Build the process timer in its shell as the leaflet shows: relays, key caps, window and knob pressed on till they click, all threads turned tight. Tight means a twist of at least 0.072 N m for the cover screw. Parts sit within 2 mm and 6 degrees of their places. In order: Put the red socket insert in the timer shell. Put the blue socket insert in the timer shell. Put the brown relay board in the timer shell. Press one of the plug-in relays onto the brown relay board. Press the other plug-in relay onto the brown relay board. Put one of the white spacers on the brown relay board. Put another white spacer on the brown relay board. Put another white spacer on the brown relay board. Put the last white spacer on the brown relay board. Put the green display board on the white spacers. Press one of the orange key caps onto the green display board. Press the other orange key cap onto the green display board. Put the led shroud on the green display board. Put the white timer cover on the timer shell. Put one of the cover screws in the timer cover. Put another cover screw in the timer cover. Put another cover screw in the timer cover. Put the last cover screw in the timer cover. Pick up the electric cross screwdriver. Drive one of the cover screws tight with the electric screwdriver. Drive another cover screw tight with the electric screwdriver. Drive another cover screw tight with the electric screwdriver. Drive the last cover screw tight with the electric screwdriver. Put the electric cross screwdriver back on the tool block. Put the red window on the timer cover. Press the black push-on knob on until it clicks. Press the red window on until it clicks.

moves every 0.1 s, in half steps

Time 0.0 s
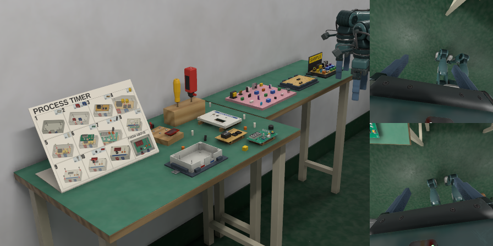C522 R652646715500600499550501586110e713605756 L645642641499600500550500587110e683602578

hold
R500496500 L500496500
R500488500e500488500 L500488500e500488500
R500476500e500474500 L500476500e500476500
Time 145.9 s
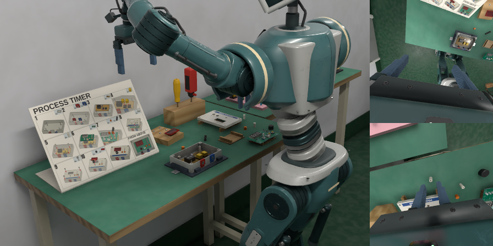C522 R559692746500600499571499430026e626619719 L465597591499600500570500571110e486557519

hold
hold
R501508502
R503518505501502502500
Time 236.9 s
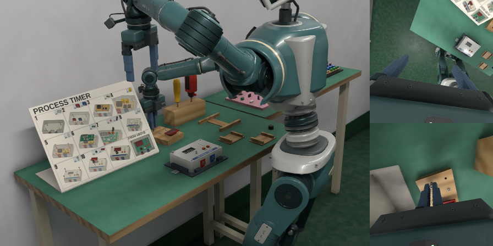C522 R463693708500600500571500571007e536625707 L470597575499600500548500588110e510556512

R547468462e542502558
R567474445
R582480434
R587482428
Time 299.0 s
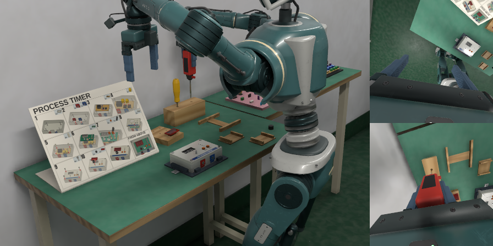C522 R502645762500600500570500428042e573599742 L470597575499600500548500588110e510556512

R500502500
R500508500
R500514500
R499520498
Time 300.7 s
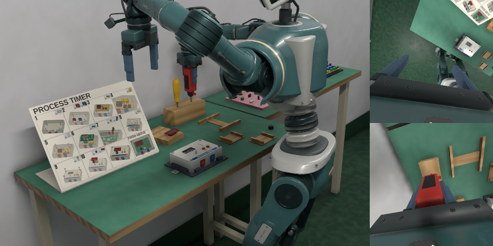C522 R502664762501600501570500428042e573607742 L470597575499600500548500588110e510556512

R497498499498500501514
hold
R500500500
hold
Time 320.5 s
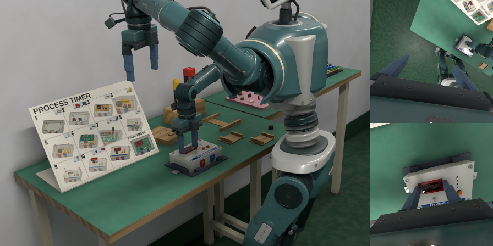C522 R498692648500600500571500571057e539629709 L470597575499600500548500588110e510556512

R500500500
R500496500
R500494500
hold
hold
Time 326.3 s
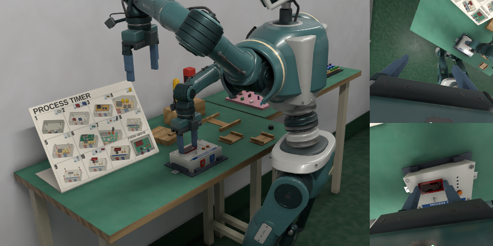C522 R498692648502600499571500571057e540630709 L471597575499600500548500588110e510556512

hold
hold
hold
R500500500500500500510
R500500500500500500507
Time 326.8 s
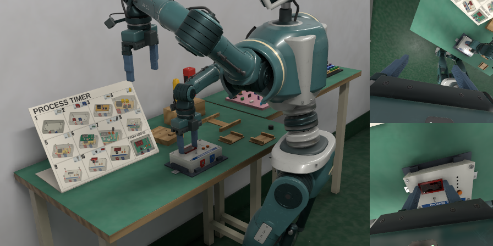C522 R498692648502600499571500571057e540630709 L470597575499600500548500588110e510556512

hold
hold
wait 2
R500502500
R500512500
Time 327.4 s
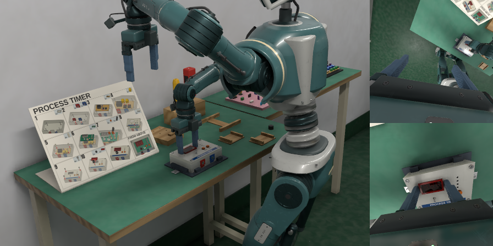C522 R497692648502600499571500571064e540630709 L470597575499600500548500588110e510556512

R501518502499500498500
R503508501
R503492501
R501470502
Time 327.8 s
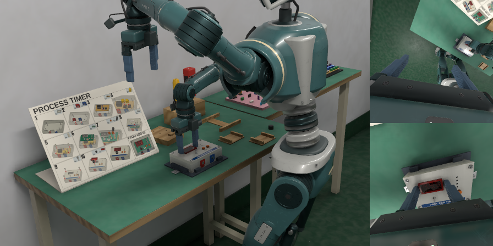C522 R498691648503600498571499571064e540630709 L470597575499600500548500588110e510556512

R501452502
R500456500
R500472500
R498486501
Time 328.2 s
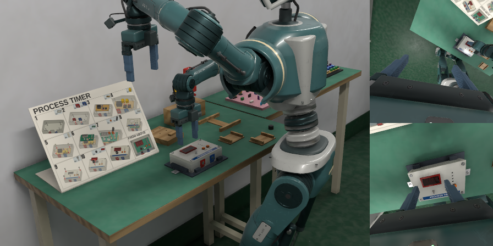C522 R498683648502600498571500571064e539627710 L470597575499600500548500588110e510556512

R500494500
hold
hold
hold
B499501497
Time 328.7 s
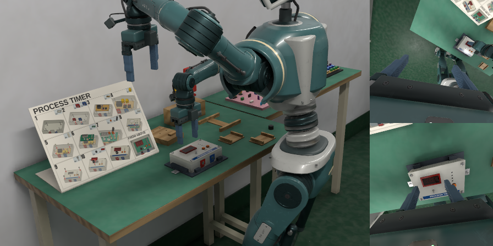C522 R498682648502600498571500571064e539626710 L470597575499600500548500588110e510556512

B497505486
B493511471
B489517457
B486522445
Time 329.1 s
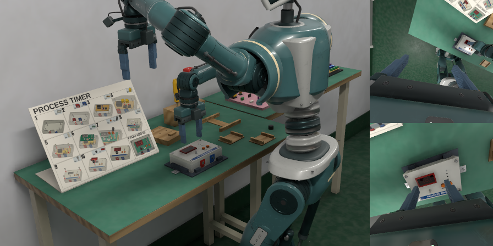C522 R502682650502600498577500563064e547626708 L468597580499600500556500583110e502556513

B485525436
B484527430
B483528428
B483527429
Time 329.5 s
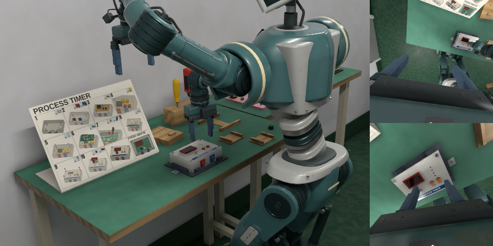C522 R512682652502600497589500546064e568626700 L463597591499600500572500569110e484556518

B485525434
B487523442
B489519452
B491513465
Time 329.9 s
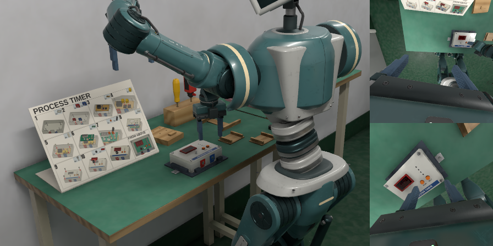C522 R519682652501600497595500530064e584626689 L461597600499600500583500556110e469556526

B495507480
hold
hold
hold
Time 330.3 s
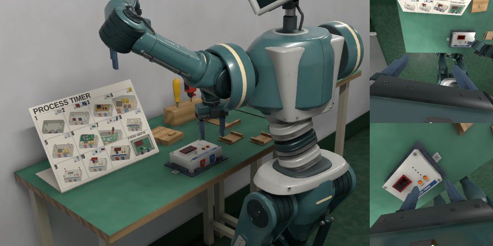C522 R520682652501600497596500528064e587626687 L462597602499600500584500554110e466556527

hold
hold
hold
R500488500500500500476
R504476502500502500500
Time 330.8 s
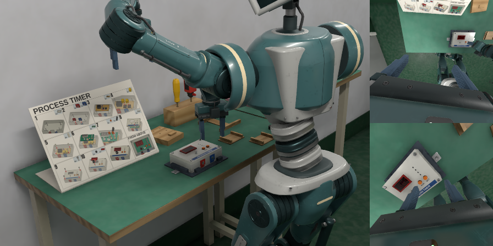C522 R521682652501600497596500528061e586626687 L462597601499600501584500554110e466556527

R515472517500510500500
R533474536500520500500
R556488557500530500500
R573504575500534500500
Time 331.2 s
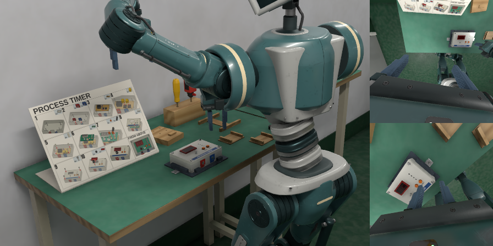C522 R528677660501600497599500514040e595624692 L462597601499600501584500554110e466556527

R580514582502536499500
R580516582502538499500e603492519
R580516582502538499500
R580516582502536499500
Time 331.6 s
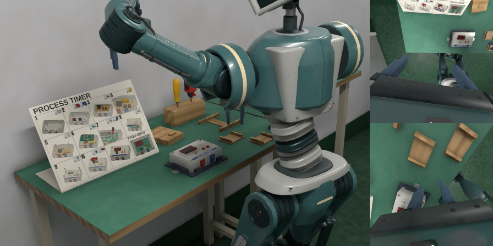C522 R545680677500600498599500486040e618623696 L462597601500600501584500554110e466556527

R580518582500536500500
R582518581500536500500
R581516584502538499500
R581516584502538499500e573480486
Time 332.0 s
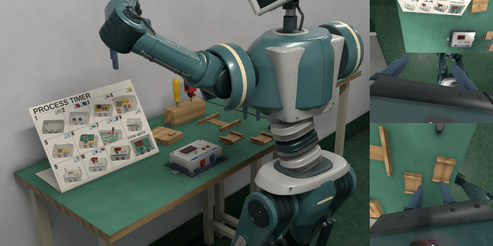C522 R563683695499600499591500459040e638622694 L462597601499600501584500554110e466556527

R580516582502536499500e566478486
R578520579502536499500e553486484
R566528567502532499500e540494485
R550534552502526499500
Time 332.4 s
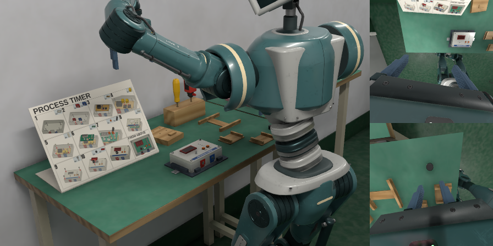C522 R580688712500600500577500437040e650618690 L462597601499600501584500554110e466556527

R529532529500518500500
R511526510500512500500
R501514502
hold
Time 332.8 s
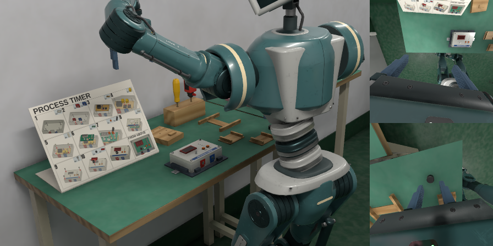C522 R584693716500600500571500429040e651619690 L462597601499600501584500554110e466556527

hold
hold
R501510502
R502520503
R503530505
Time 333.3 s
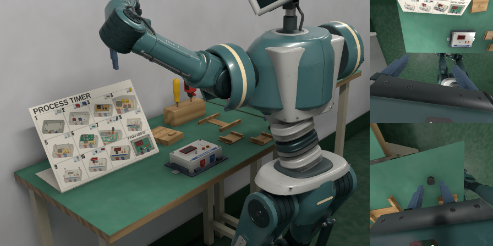C522 R584696716500600500571500430040e651620689 L462597601499600501584500554110e466556527

R501536506
R501534502
R500524500
R500510500
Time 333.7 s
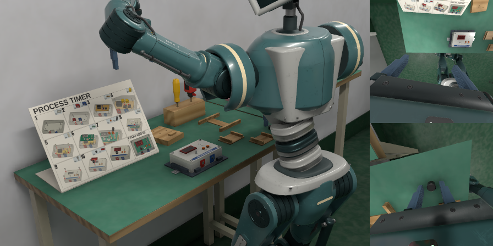C522 R585702717500600500571500430040e649623689 L462597601499600501584500554110e466556527

hold
R500500500
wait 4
R500500500500500500460
hold
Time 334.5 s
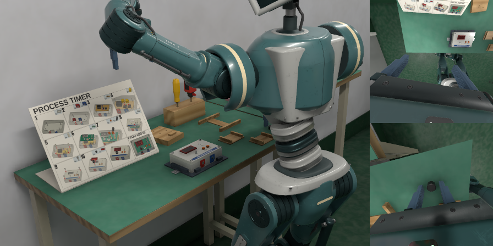C522 R585703717500600500571500430034e649623689 L462597601499600501584500554110e466556527

hold
hold
hold
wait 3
R500498500
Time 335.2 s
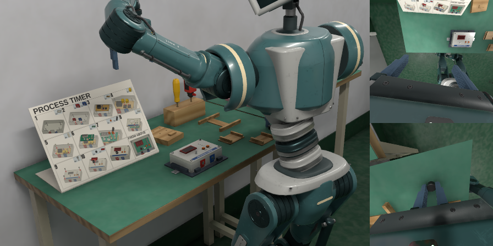C522 R585703717500600500571500430021e649623689 L462597601499600501584500554110e466556527

R500494500
R497484499500498500500
R491468494500492500500
R478460478500486500500
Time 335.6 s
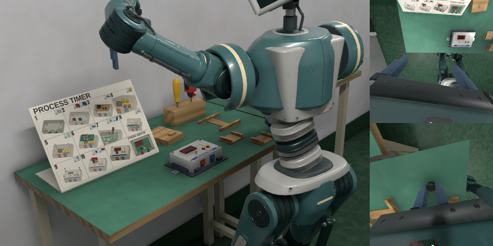C522 R583698716500600500574500433021e650622689 L462597601499600501584500554110e466556527

R454464455500480500500
R435472434500474500500e464500515
R421478424502472499500
R416482420500472500500
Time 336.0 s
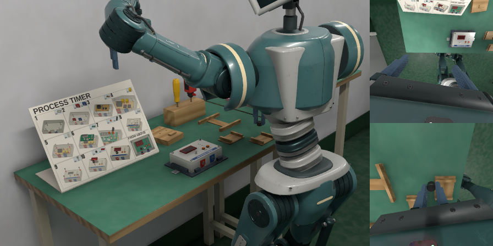C522 R568692702500600501585500448021e643622692 L462597601499600501584500554110e466556527

R418484419499470498500
R418482419500470500500
R416482420500470500500e415510510
R418484419500470500500
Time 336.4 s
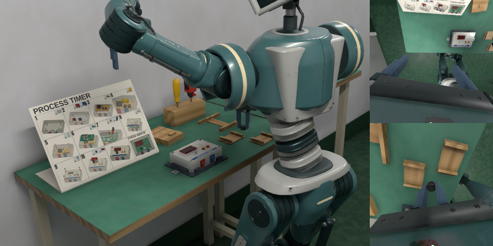C522 R550688684500600501595500469021e626626694 L462597601499600501584500554110e466556527

R418484419500470500500
R416484420498470501500
R416482420498472501500
R418482419500472500500e398498478
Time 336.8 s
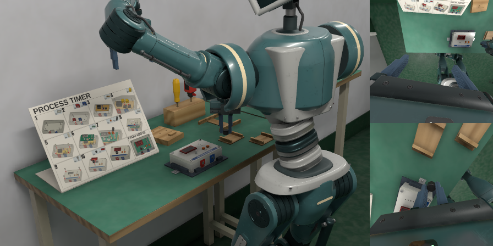C522 R532685666500600500600500490021e604628692 L462597601499600500584500554110e466556527

R417484417501470502500e396492472
R416484420501470502500
R416484420500470500500
R421488424500472500500
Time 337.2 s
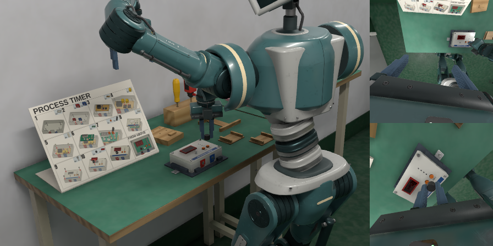C522 R513681649501600501599499513021e582627684 L462597601499600500584500554110e466556527

R435502434499476503500
R452514452499480503500
R474522476501488502500
R491522494501494502500
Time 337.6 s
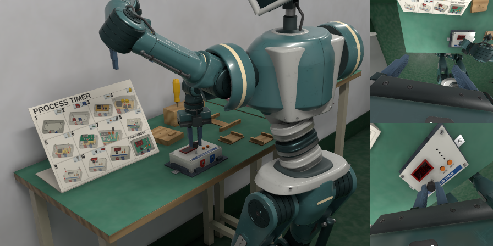C522 R505685640500600501597500525021e570627675 L462597601499600501584500554110e466556527

hold
hold
hold
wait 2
R503504501499500498500
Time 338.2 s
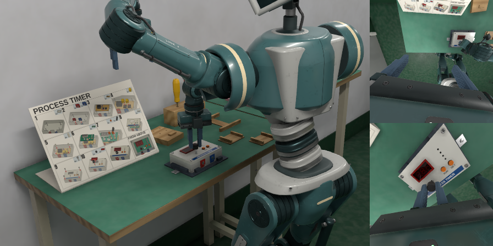C522 R505685640499600501597500526021e571628675 L462597601499600501584500554110e466556527

R504506502
R504508502
R503508501
R500508500
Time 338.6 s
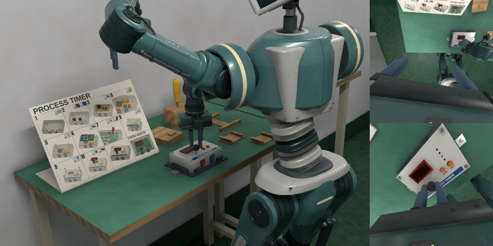C522 R505687641500600500597500526021e571629675 L462597601499600501584500554110e466556527

R500506500
R500506500
R500508500
R500508500
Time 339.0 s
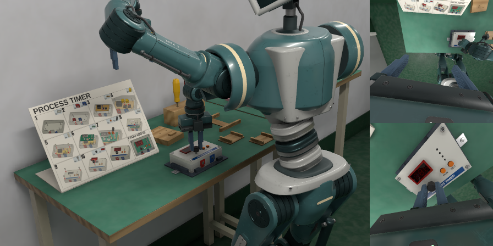C522 R505688641500600501597500526021e571630675 L462597601499600501584500554110e466556527

R500508500
R500508500
R500508500
R500508500
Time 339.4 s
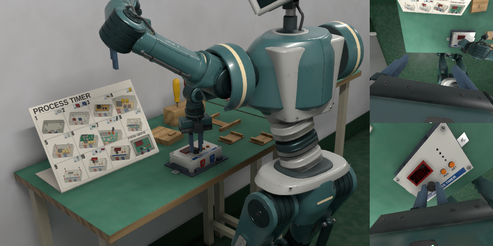C522 R505690641500600501597500526021e571630675 L462597601499600501584500554110e466556527

R500510500
R500510500
hold
R500508500
hold
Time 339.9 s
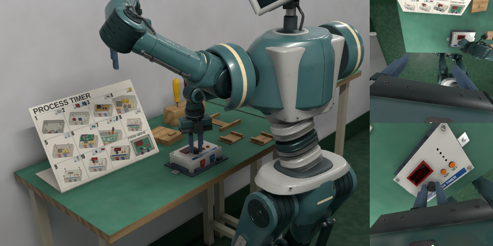C522 R505690641500600501597500526021e571631674 L462597601499600501584500554110e466556527

hold
hold
R500514500
R500518500
R502524499
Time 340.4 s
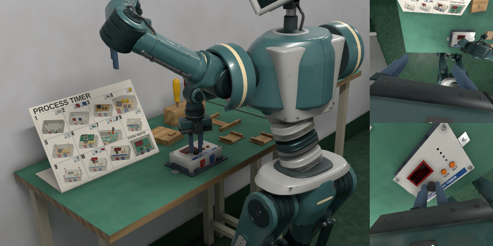C522 R505691641500600501597500526021e571631674 L462597601499600501584500554110e466556527

R501526502
R501528502
R501530502
hold
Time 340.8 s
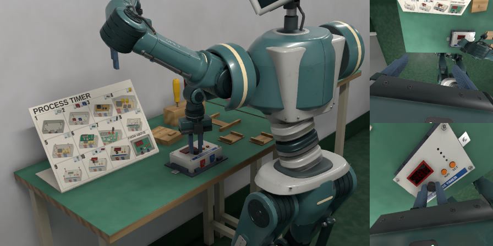C522 R505691641500600501597500526021e571631674 L462597601499600501584500554110e466556527

hold
hold
R498502501500500500500
hold
hold
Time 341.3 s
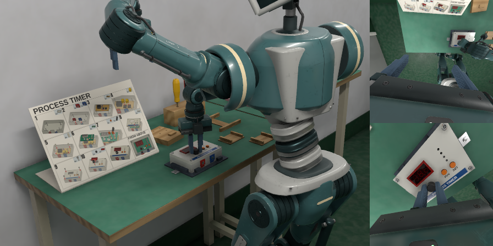C522 R505691641500600501597500526021e571631674 L461597601500600501584500554110e466556527

hold
hold
R500500500
hold
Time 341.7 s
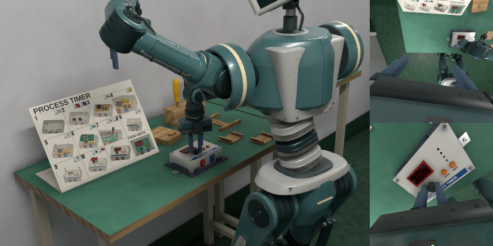C522 R505691641500600501597500526021e571631674 L462597601499600501584500554110e466556527

hold
hold
R500500500500500500539
hold
hold
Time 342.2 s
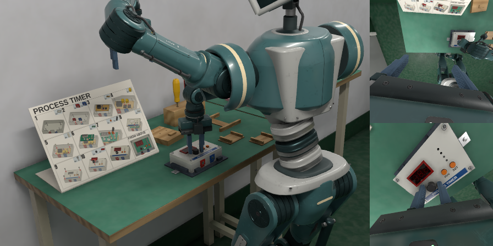C522 R505691641500600501597500526035e572631674 L462597601499600501584500554110e466556527

hold
hold
hold
hold
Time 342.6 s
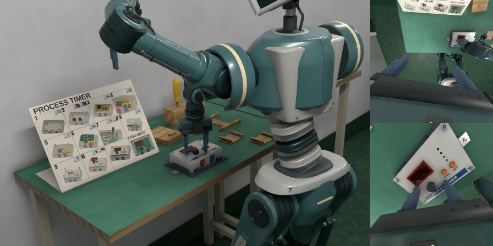C522 R505691641500600501597500526060e572631674 L462597601499600501584500554110e466556527

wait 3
R500504500
R500512500
R503510501499500498500
R503498501
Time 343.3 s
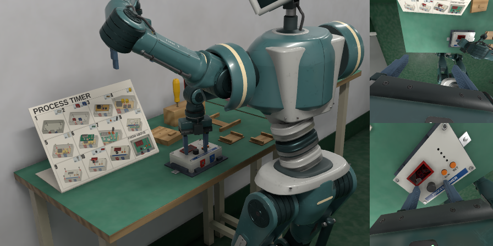C522 R505691641499600501597501526060e572631674 L462597601499600501584500554110e466556527

R505482497
R509462488
R518450475
R529442459
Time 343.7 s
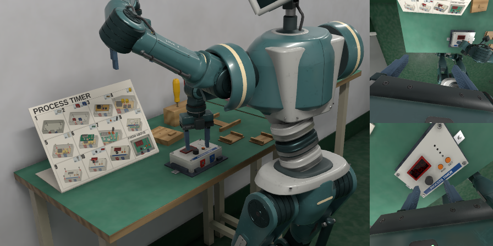C522 R507684638500600500597500526060e572629675 L462597601499600501584500554110e466556527

R534440451
R532446453
R526458461
R517474474e490488499
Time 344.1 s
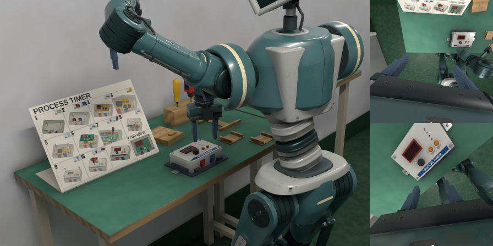C522 R514673628500600500597500526060e570627675 L462597601499600501584500554110e466556527

R508486486
R503494493
hold
hold
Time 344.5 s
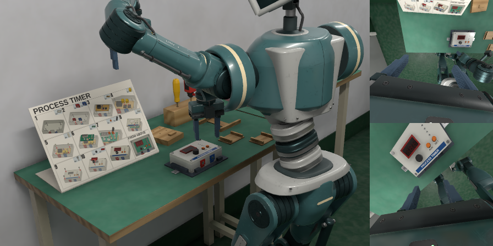C522 R515671626500600500597500526060e570626676 L462597601499600501584500554110e466557527

hold
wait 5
R494504509500494500483
R485510518500488500500
R473520533502480499500
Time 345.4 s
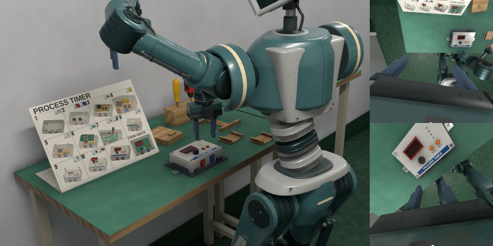C522 R513672629500600500595500532043e570626676 L462597601499600501584500554110e466557527

R464528548502470499500
R451538562500460500500
R445544571500456500500
R450546563501458502500
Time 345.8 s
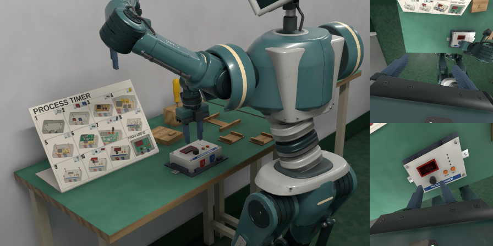C522 R502681642501600501581499558043e569625675 L462597601499600501584500554110e466557527

R461544547501464502500
R477536528501474502500
R490526511501484502500
R498514501
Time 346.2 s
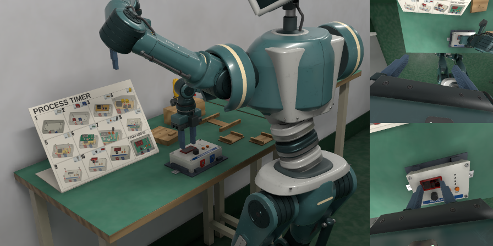C522 R498688648500600501570499571043e567626673 L462597601499600501584500554110e466557527

hold
hold
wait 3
R500502500
R501504502498500501500
